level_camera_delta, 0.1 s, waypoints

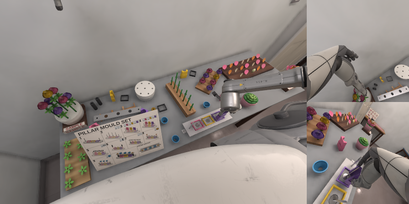R 441 685 365, 0 100 0, 91 0 41, 28, tips 13 18 134, 16 76 136, 7 48 68, -11 47 60. L -264 139 454, 0 100 0, 32 0 -95, 104, tips 9 10 133, 25 -112 135, 6 -113 135, -11 -113 131. Base. Head -19 57. Camera 781, 0 84 54, 100 0 0

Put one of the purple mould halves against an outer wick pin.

R501503502499501498484t501513498i501488498m500500500r500500500 L500500500500500500500 E499495
